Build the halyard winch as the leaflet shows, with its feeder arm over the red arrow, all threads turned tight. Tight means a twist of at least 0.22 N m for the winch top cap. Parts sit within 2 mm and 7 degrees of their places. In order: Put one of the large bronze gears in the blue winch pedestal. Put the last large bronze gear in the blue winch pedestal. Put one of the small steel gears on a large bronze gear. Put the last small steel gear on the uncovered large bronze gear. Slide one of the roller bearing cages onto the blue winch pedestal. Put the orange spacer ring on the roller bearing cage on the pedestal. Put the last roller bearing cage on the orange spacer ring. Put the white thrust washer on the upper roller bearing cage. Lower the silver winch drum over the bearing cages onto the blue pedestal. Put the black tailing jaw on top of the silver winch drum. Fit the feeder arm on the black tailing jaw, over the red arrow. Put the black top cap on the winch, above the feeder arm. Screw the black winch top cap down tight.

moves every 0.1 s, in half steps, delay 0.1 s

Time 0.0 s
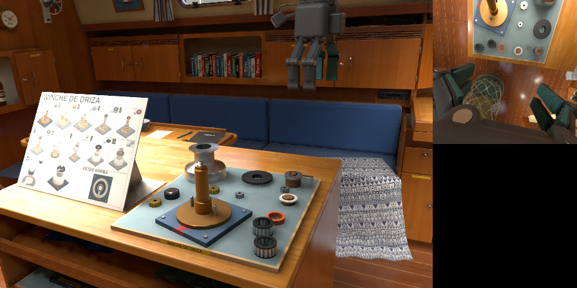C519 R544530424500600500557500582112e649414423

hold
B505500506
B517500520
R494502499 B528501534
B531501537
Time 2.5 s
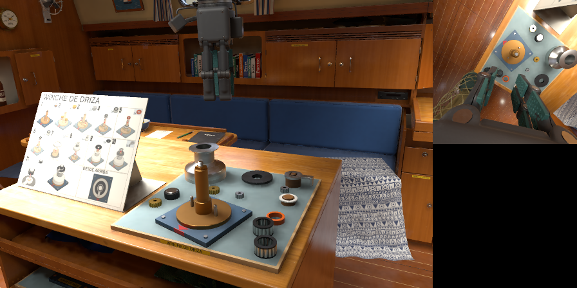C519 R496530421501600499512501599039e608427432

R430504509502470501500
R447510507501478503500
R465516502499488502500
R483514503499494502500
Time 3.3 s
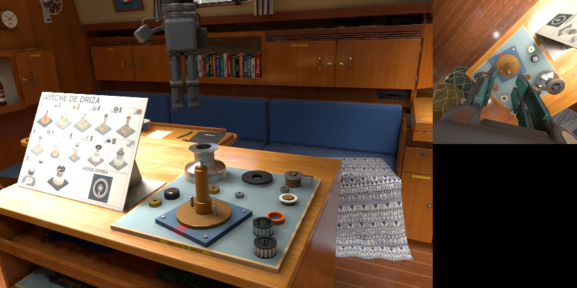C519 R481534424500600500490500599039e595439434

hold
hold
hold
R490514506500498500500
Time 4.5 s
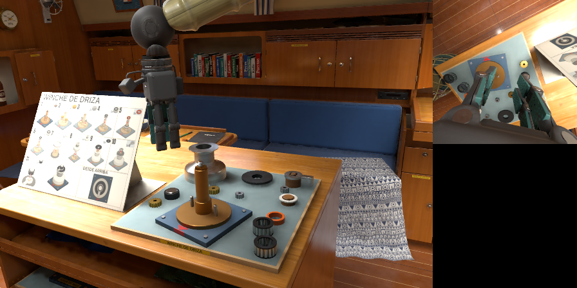C519 R465560436501600499458501591045e580462439

R454582533502462501500e458586503
R454588533501464503500
R459592528501466503500
R468584522501472503500
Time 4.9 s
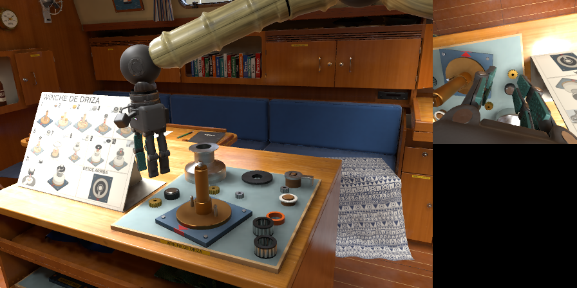C519 R454581444501600499432501573045e568486440

R479572514502478501500
R486552509502486501500
R494536504501492503500
R497522501499494502500
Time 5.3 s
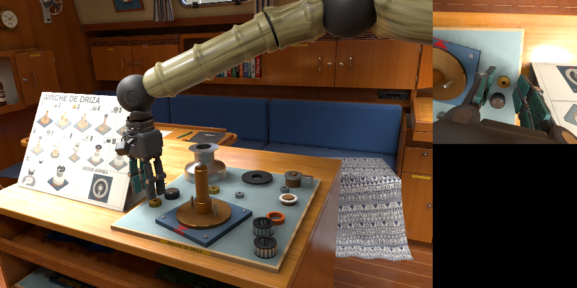C519 R451593447501600500424501565045e564496438

R500514500
hold
hold
R501498498
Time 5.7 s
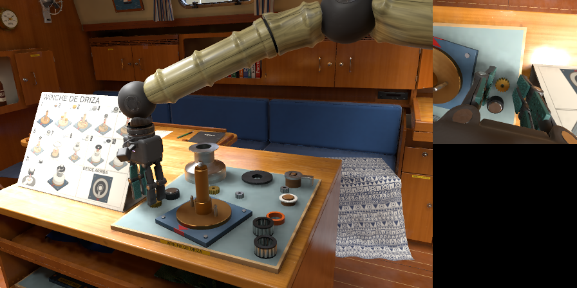C519 R451596447500600499423501564045e564498438

hold
R500500500
hold
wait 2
R498512499
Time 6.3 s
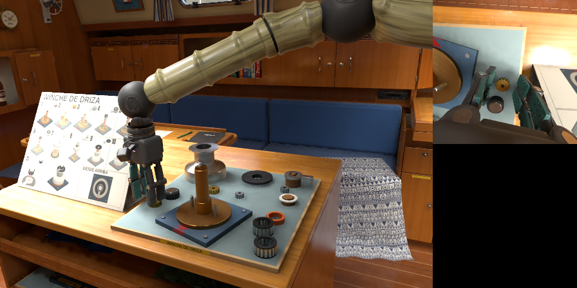C519 R451596447500600499423501564045e564498438

R498526499
R500528500e498522504
R500518500
R501508498
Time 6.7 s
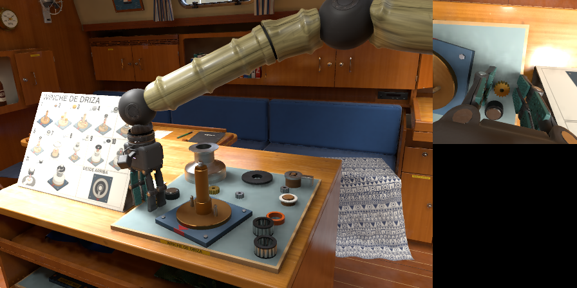C519 R451601447500600499423501564045e563502438

hold
hold
R500500500502500501482
hold
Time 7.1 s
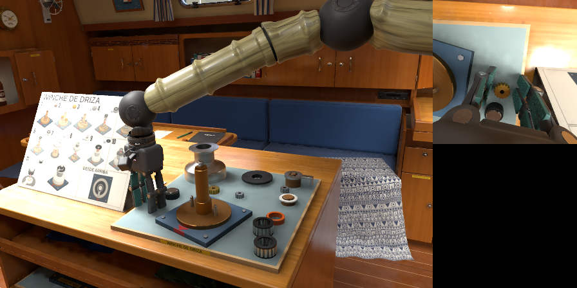C519 R451602446500600500423500564045e563502438

hold
R500498500
hold
R500498500500500500495
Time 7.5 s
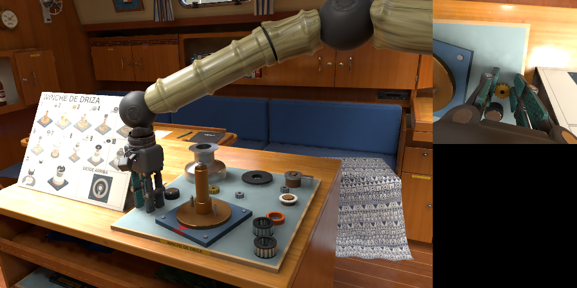C519 R451602447500600500423500564031e563502438

hold
hold
R505484498500506500500
R511470497500516500500
R525460490500536500500
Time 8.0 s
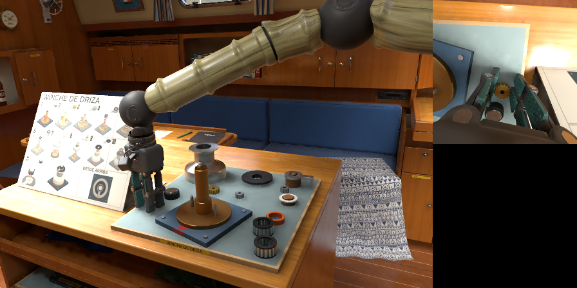C519 R451600447500600500425500566031e564498439

R540462484499554497500
R542462483499566497500
R542466483498570499500e526434507
R541470485500570500500e527438505
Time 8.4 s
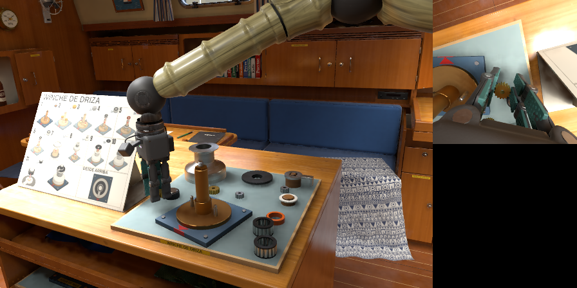C519 R458593444500600500453500588031e568487440

R541470485501570498500
R542470483499570497500
R543470482498564499500
R537482485500548500500
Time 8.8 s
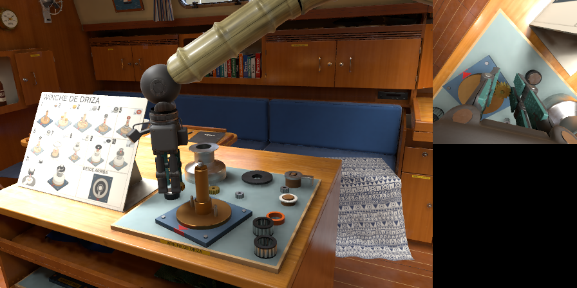C519 R467586440500600500505500600031e574473439

R528494490501532498500
R514506494499518497500
R504510497498508499500
R500504500500504500500
